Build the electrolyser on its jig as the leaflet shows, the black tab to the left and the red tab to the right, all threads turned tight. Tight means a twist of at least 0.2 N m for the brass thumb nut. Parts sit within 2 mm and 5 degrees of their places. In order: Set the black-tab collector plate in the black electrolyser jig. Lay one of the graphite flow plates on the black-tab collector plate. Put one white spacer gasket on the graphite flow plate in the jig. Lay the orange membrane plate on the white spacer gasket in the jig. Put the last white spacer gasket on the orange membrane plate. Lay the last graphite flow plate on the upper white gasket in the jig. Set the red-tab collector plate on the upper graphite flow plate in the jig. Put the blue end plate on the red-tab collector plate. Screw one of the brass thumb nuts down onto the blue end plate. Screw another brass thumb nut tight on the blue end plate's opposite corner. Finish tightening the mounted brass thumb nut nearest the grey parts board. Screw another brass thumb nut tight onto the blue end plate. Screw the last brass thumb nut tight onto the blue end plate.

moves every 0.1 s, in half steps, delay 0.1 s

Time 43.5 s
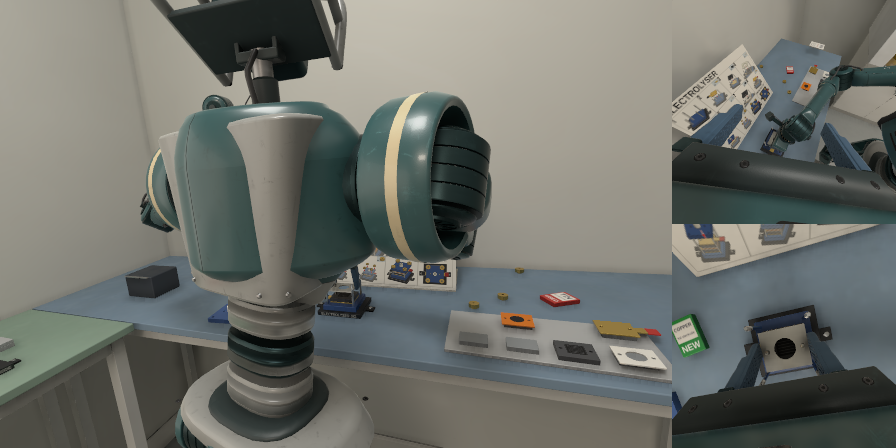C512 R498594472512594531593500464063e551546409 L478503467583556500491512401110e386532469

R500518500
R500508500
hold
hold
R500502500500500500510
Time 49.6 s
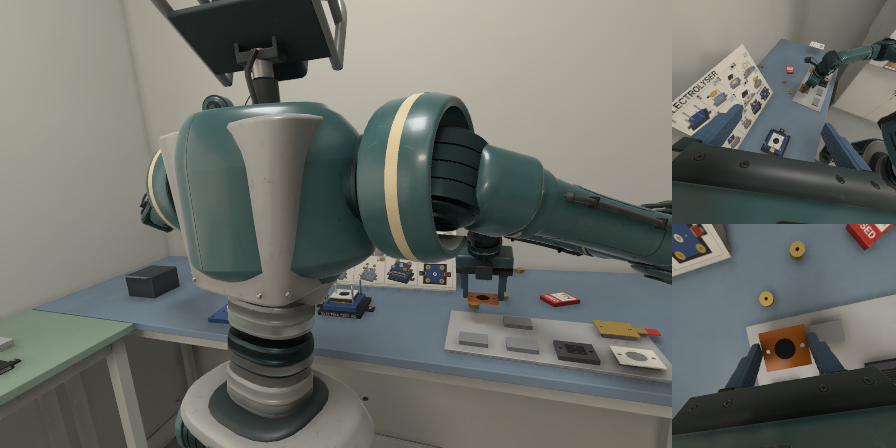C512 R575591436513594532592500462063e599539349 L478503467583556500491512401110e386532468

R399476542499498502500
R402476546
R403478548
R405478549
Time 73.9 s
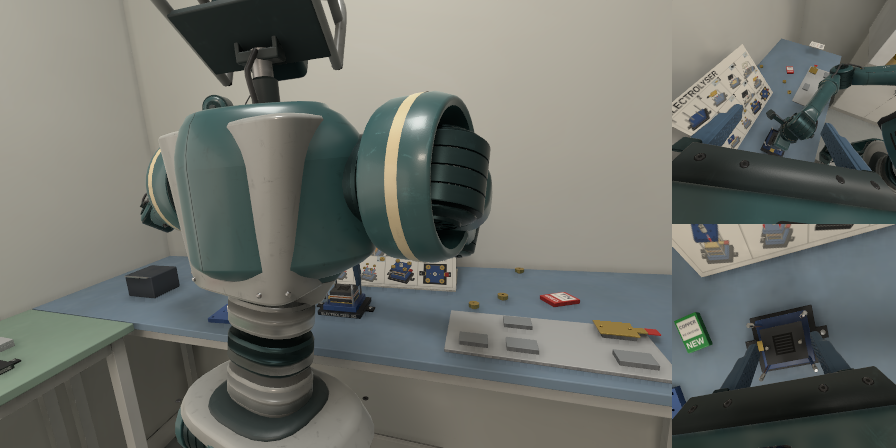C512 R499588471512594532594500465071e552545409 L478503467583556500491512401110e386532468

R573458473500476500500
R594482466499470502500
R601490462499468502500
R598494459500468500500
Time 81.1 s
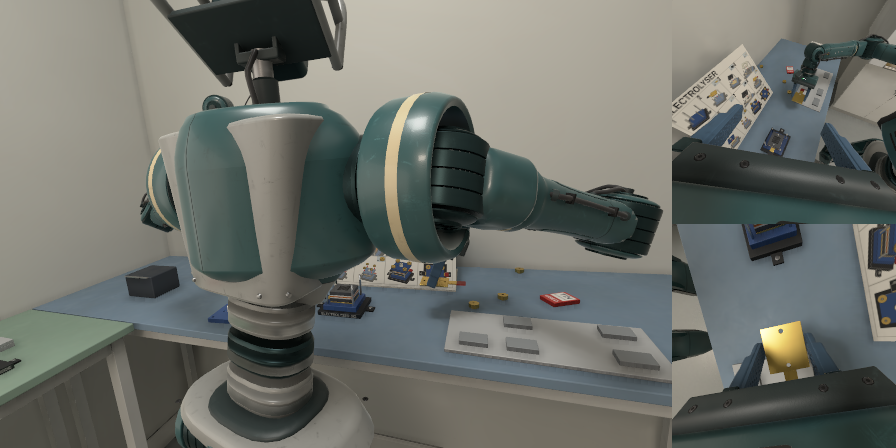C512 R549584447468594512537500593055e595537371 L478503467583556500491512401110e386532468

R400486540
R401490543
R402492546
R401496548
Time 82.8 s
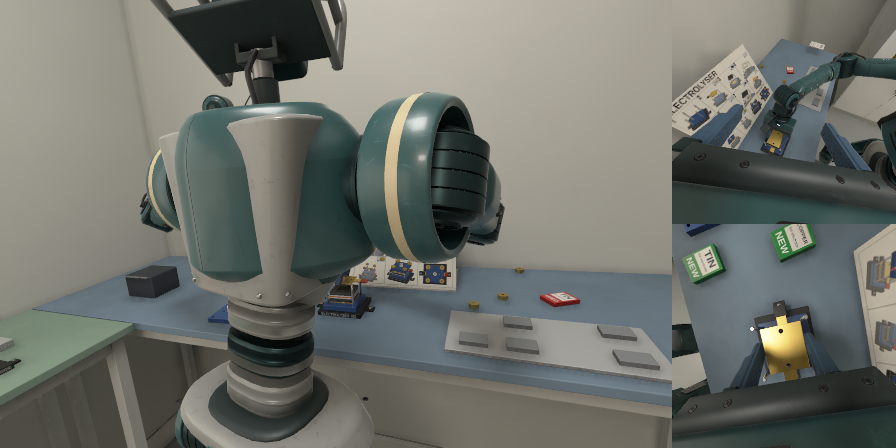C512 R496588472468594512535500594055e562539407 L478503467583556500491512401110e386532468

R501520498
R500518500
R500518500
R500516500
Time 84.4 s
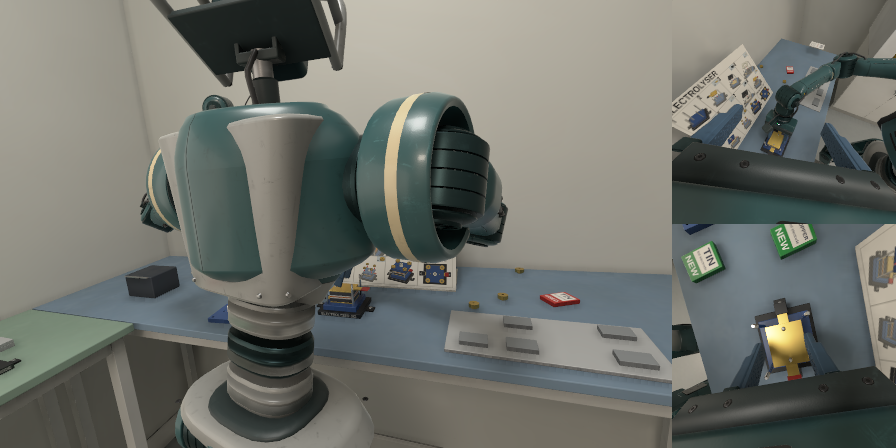C512 R497587470468594513537500593052e563540406 L478503467583556500491512401110e386532469

R530462415500516500500
R525484399497518501500
R512500393497518501500
R500512391498518499500
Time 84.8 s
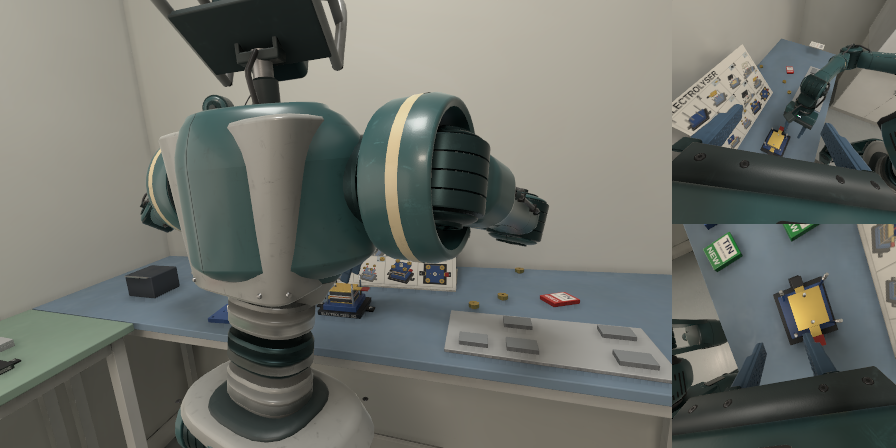C512 R502580452470594517548500588052e576538398 L478503467583556500491512401110e386532468

R492518394498518499500
R488518410497516501500
R491514436497512501500
R496508462
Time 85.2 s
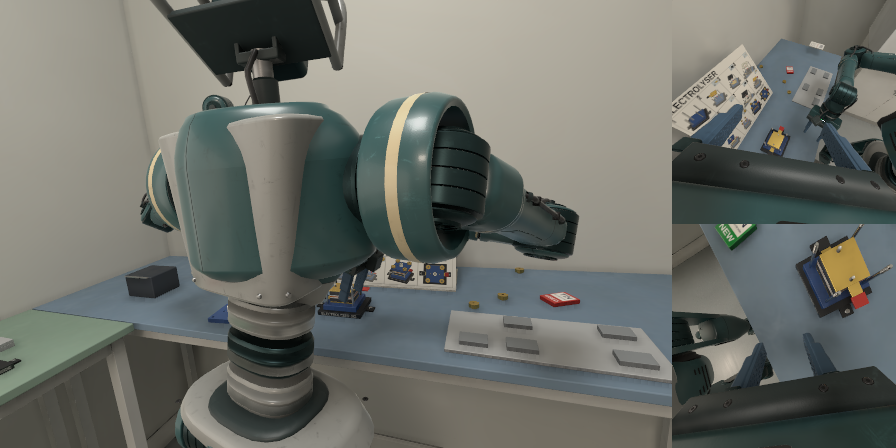C512 R501583432472594520558500581052e582542388 L478503466583556500491512401110e386532468

R499502484500502500500
R499500497
hold
hold
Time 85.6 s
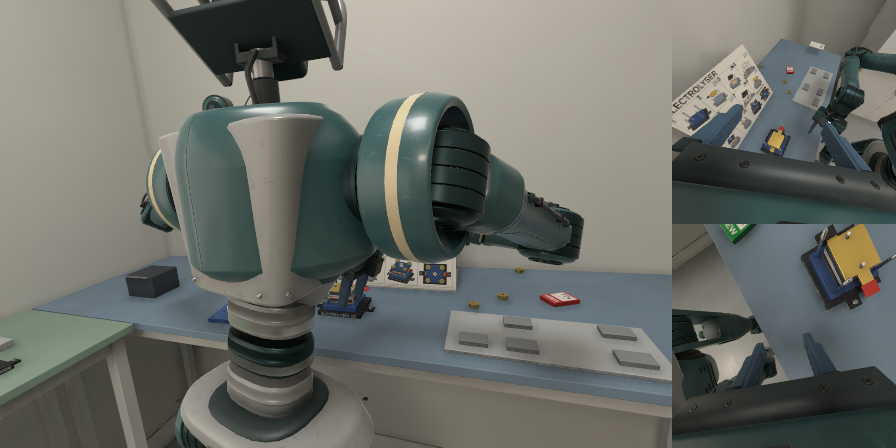C512 R500584429473594521560500580052e583543386 L478503467583556500491512401110e386532469

hold
B499501500
B499504503
R500500500 B499509509
B499516516
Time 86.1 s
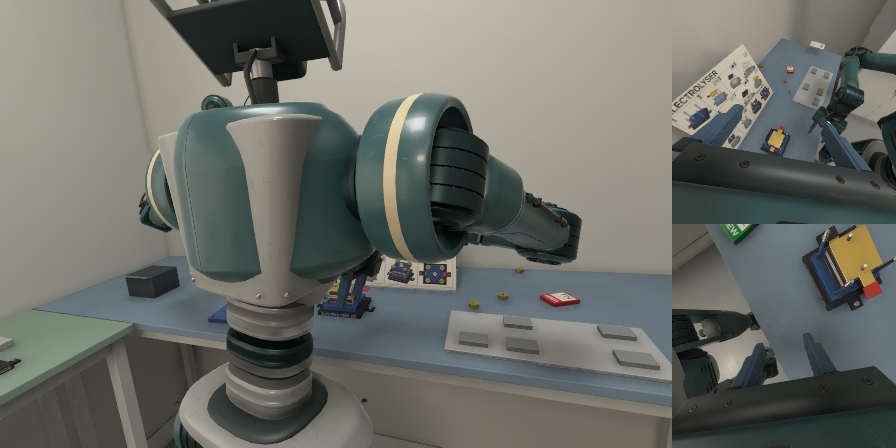C512 R499584429472594521559500580052e582543387 L477503467583556500492512401110e385532468

B498522522
B496528528
B496532532
B496535534
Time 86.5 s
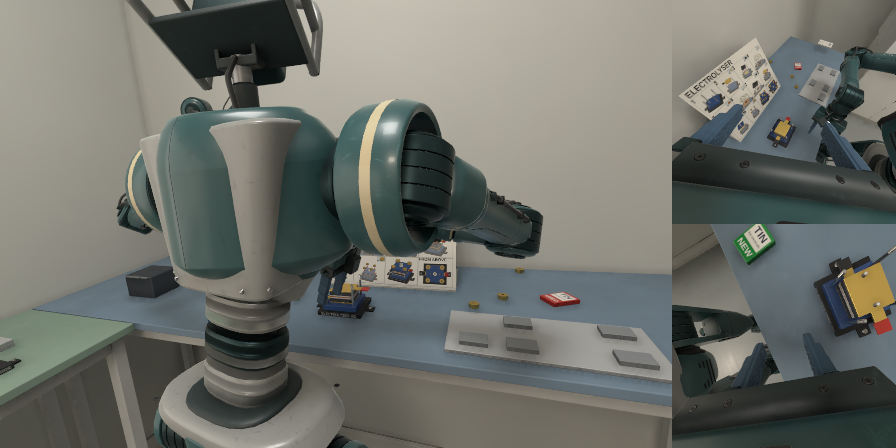C512 R486584436471594519554500584052e574543397 L461503472582556506499512401110e372532467

B496536535
B495535535
B495534534
B496531532
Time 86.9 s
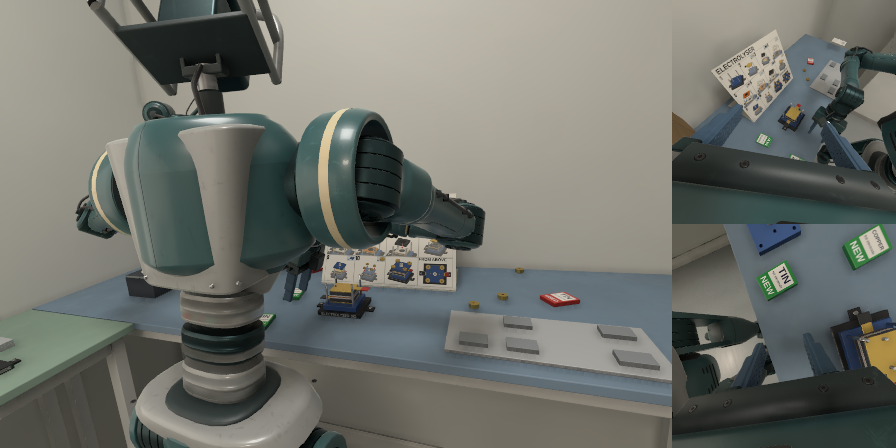C512 R466584444469594515545500589052e557543414 L437503477582556514509512401110e349532463

B497527528
B497522522
B498516516
B499509509
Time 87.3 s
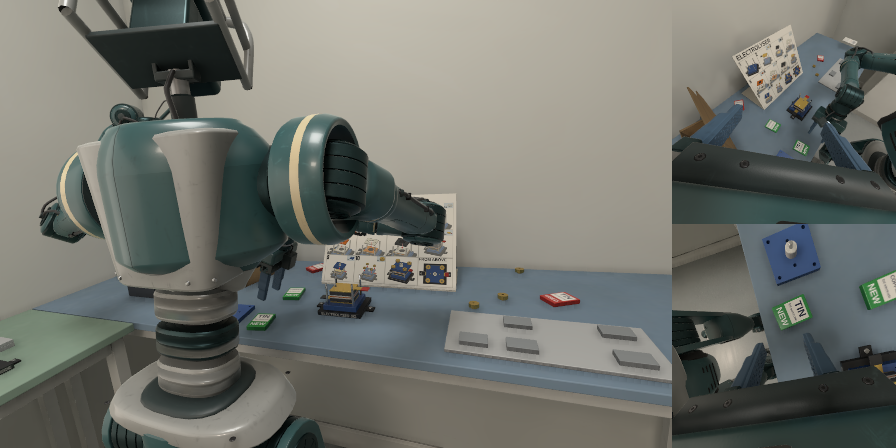C512 R450584448468594513538500592052e542543427 L419503479580556520516512402110e331532458

hold
hold
hold
hold
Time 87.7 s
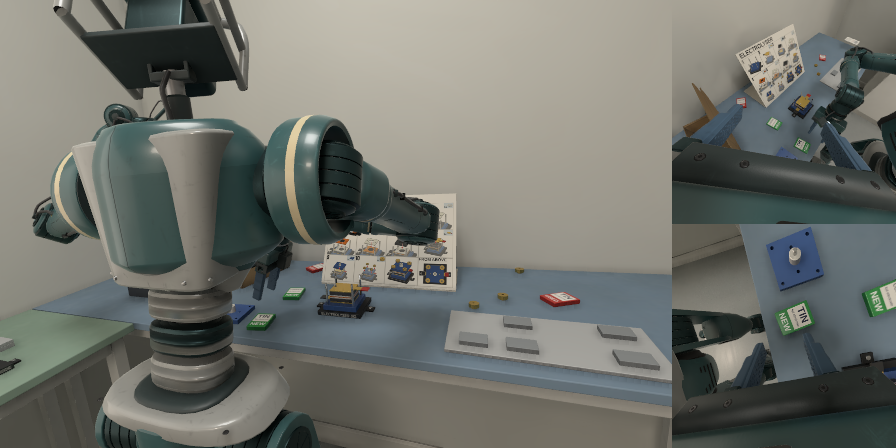C512 R449584449468594513537500593052e539543429 L417503479580556521517512402110e328532457

hold
hold
hold
R490502506500504500500
R479504516500510500500
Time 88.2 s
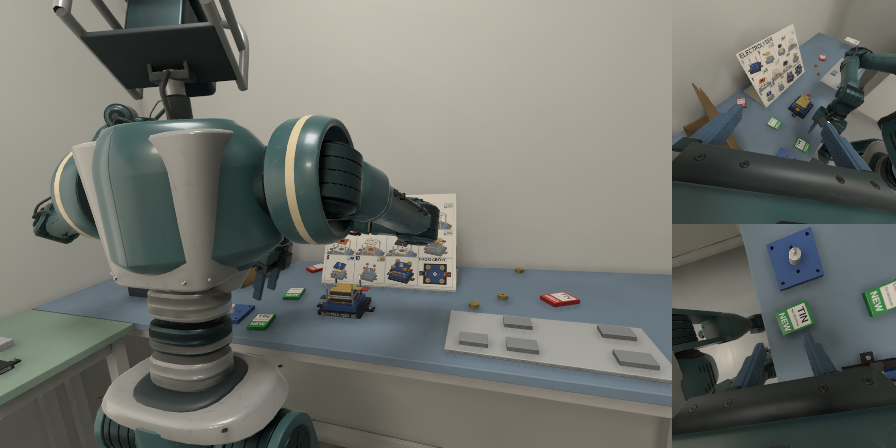C512 R449584449468594513537500593052e539543429 L417503479580556521517512402110e328532457

R460506532500518500500
R445508544500526500500
R433510554500532500500
R430510557500534500500
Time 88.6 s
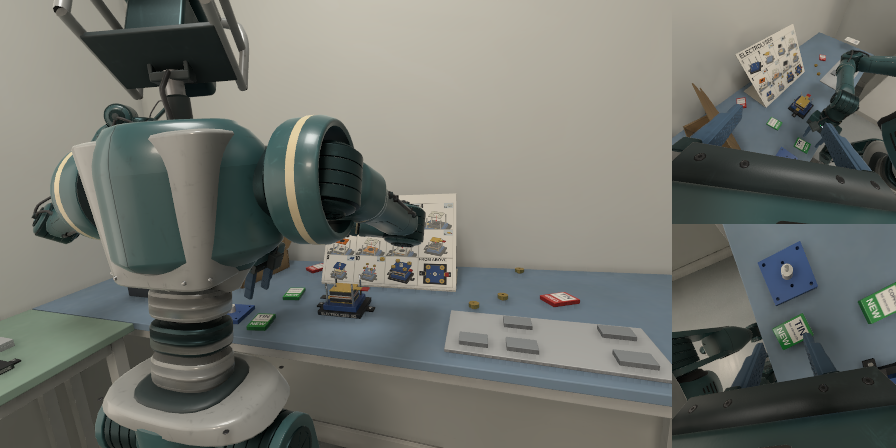C512 R441585455470594516548500588052e531545434 L417503479580556521517512402110e328532457

R430510557500534500500
R431510555503534499500
R434514553503532499500
R441516547502528501500
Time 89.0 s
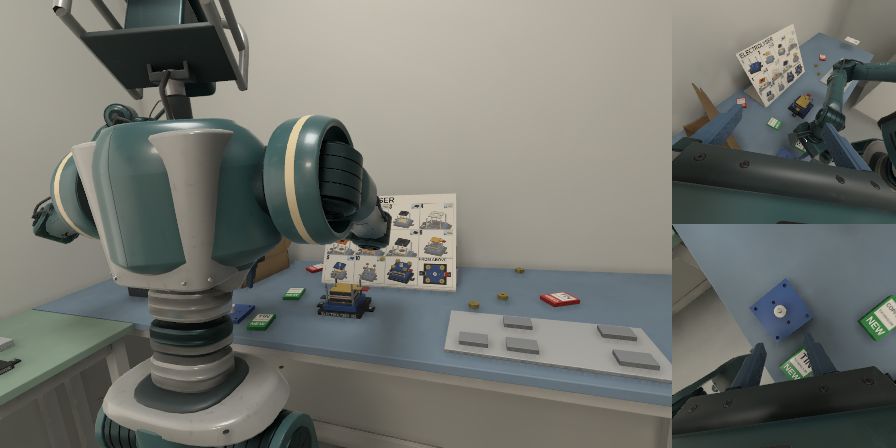C512 R427587466475594523568500573052e514547440 L417503479580556521517512402110e328531457

R463522531500518500500
R484526514500508500500
R498518504
hold
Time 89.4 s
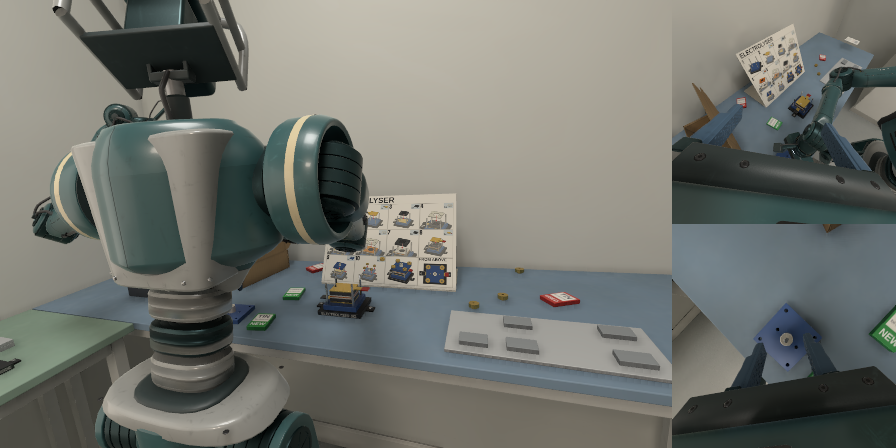C512 R418591473479594526577500563052e503548441 L417503479580556521517512402110e328532457

hold
hold
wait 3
R502502501
hold
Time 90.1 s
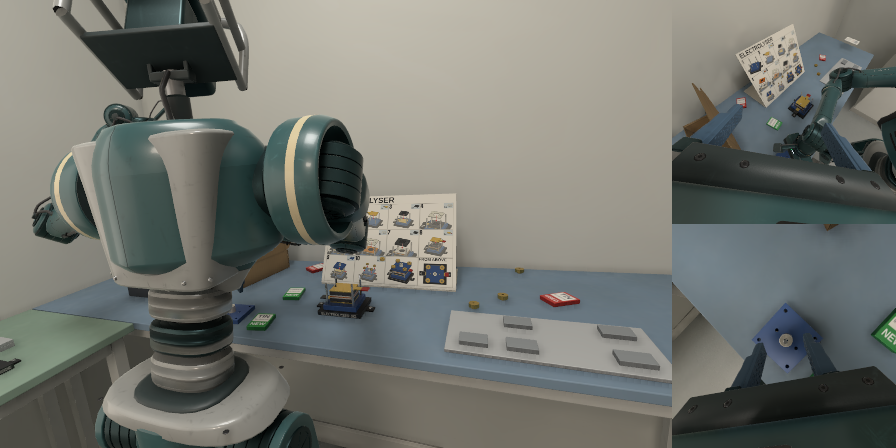C512 R418592473479594526577500563052e503548441 L417503479580556521517512402110e328532457

hold
hold
R497510501500500500488
R496522505
R496530505
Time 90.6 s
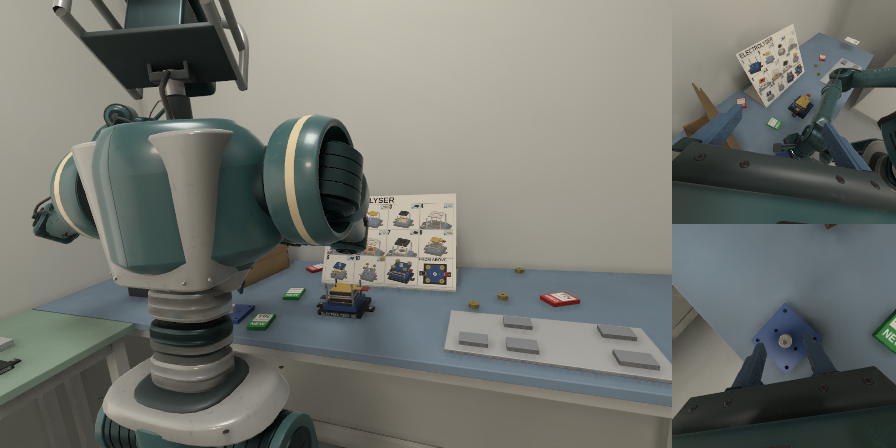C512 R418594473479594526577500563047e503549441 L417503479580556521517512402110e328532457

R497532505
R499530502
R500528500
R500524500
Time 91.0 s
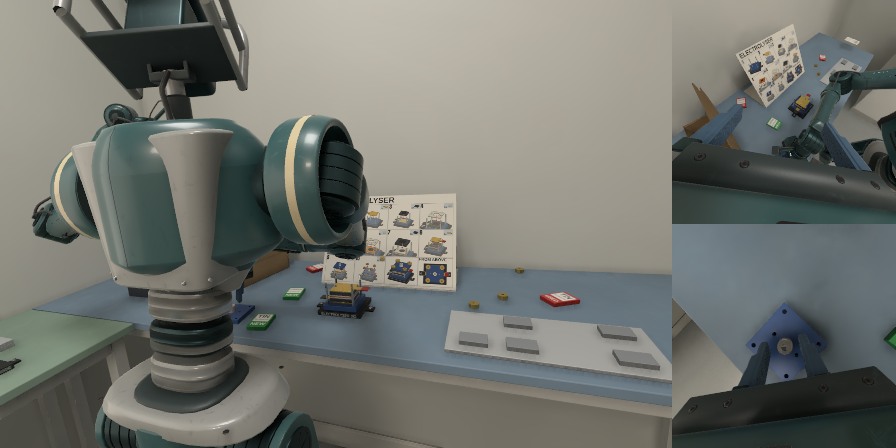C512 R418600474479594526577500563040e502551440 L417503479580556521517512402110e328532457

R500520500
R500512500
hold
hold
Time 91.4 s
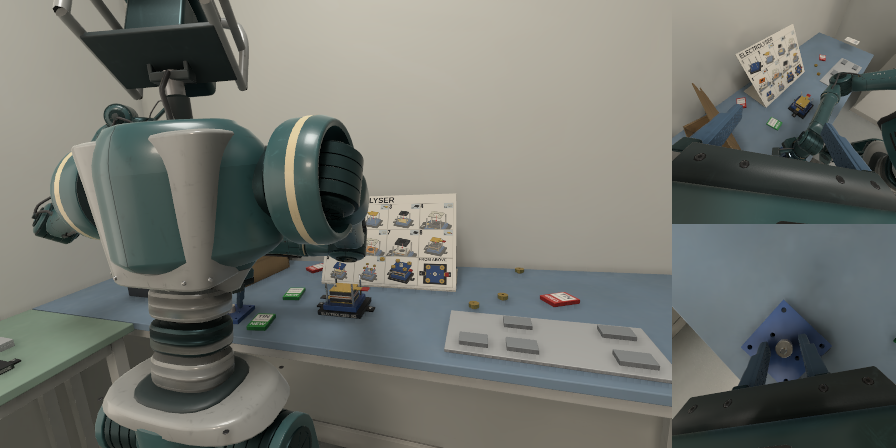C512 R418604474479594526577500563040e502553439 L417503479580556521517512402110e328532457

R500500500502500501470
hold
hold
hold
hold
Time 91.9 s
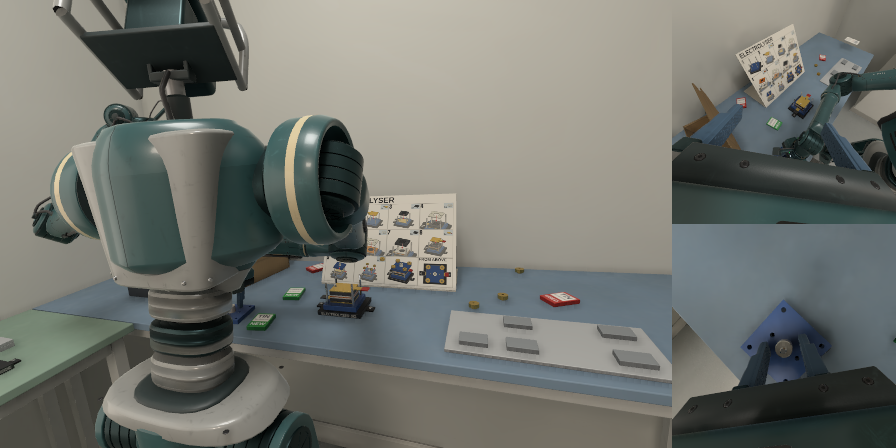C512 R418604474478594527577500563040e502553439 L417503479580556521517512402110e328532457

hold
hold
hold
hold
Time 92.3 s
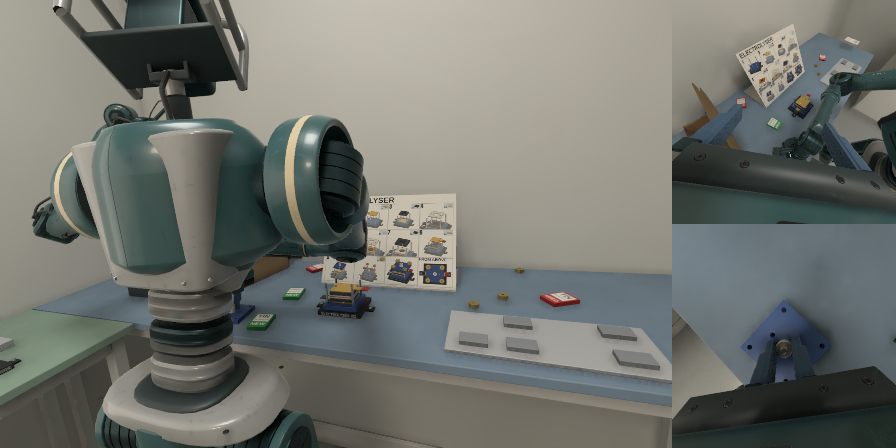C512 R418604474478594527577500563021e502553439 L417503479580556521517512402110e328532457

hold
R500484500
R507464499
R533446496
R563440489500502500500
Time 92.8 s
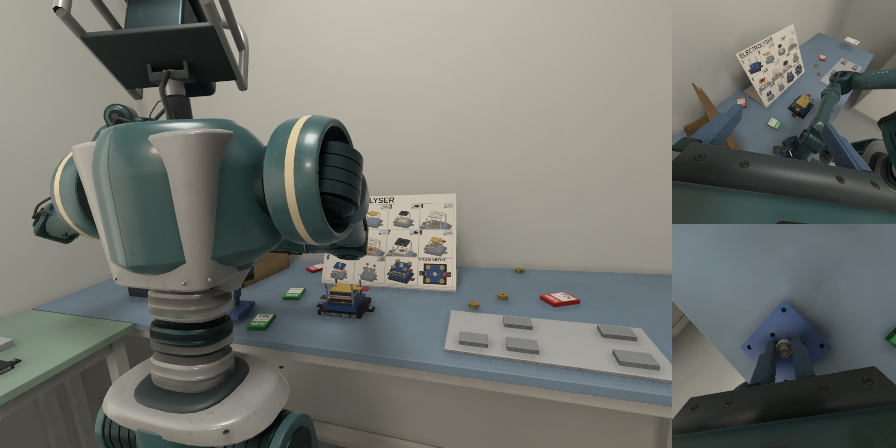C512 R419599474478594527577500563021e503551439 L417503479580556521517512402110e328532457

R589446486
R600454482498502499500
R606460483498502499500
R606460483500504500500
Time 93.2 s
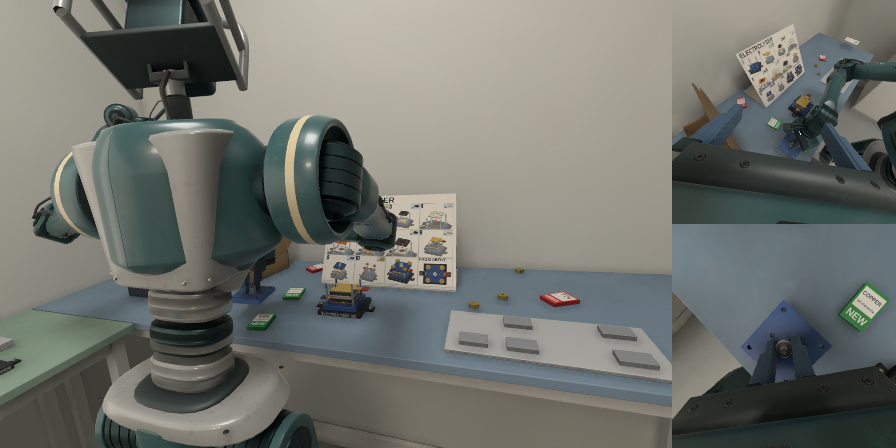C512 R437589471479594527578500562021e519547438 L417503479580556521517512402110e328532457

R606460483
R607460481498502499500
R606462483497502501500
R606466483500504500500
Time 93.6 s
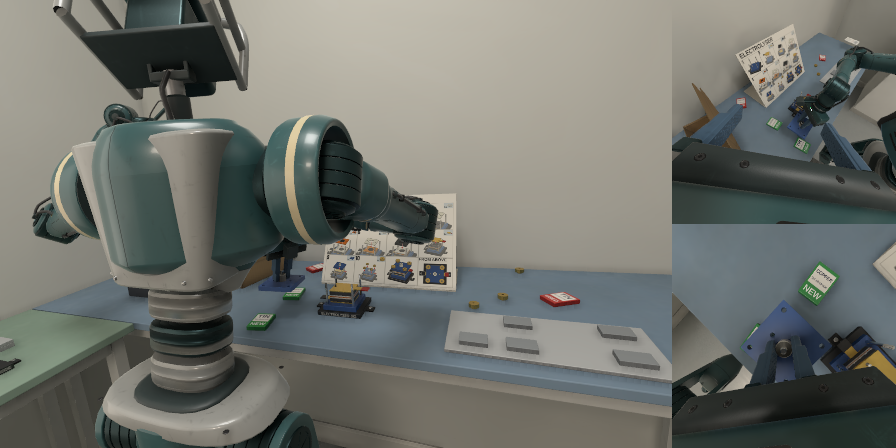C512 R459581467479594527579500561021e539543430 L417503479580556521517512402110e328532457

R608468484
R611472483500502500500
R610476485499502502500
R609480482500504500500
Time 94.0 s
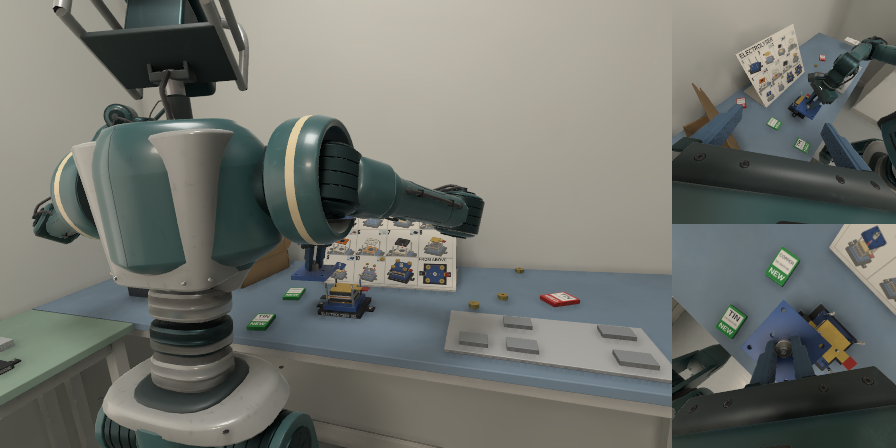C512 R482575464480594528581500559021e556537415 L417503479580556521517512402110e328532457

R604496477
R597512474500502500500
R570520479500502500500
R543520485
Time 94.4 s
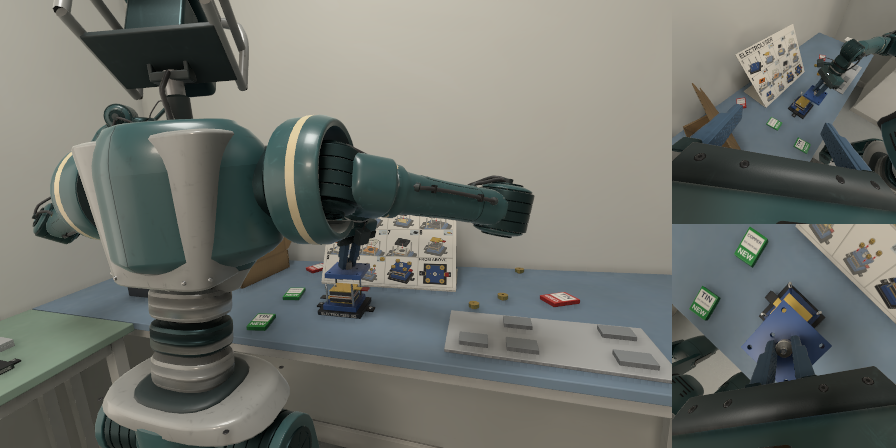C512 R503575459480594528582500558021e568533394 L417503479580556521517512402110e328532457

R519512494
hold
hold
hold
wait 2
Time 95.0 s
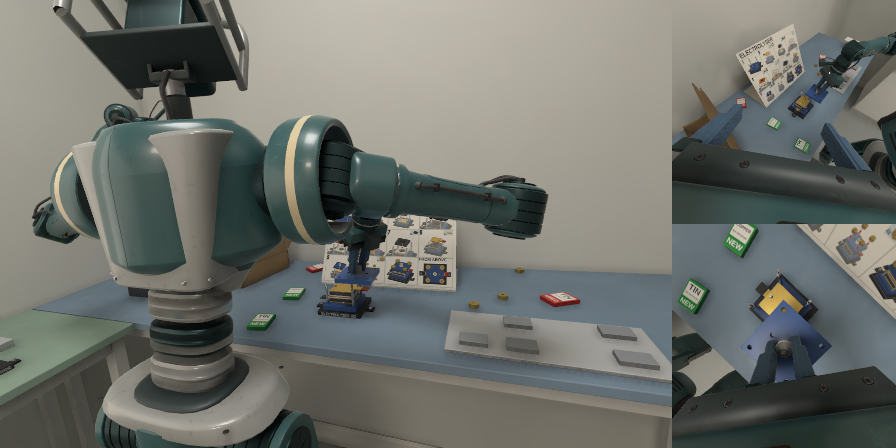C512 R507577458481594528582500558021e569532388 L417503479580556521517512402110e328532457

R497498501
hold
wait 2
R491500514
R482502529
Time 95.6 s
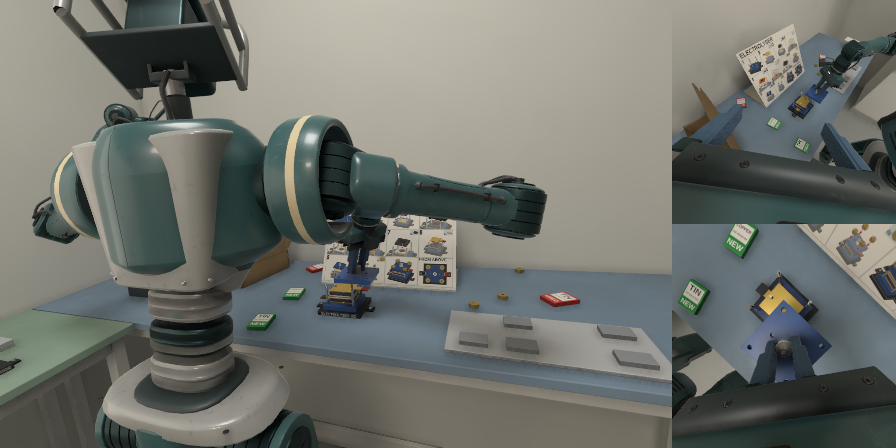C512 R506577458481594528582500558021e569532388 L417503479580556521517512402110e328532457

R471504546
R465504554
R467508553
R475512543502500501500
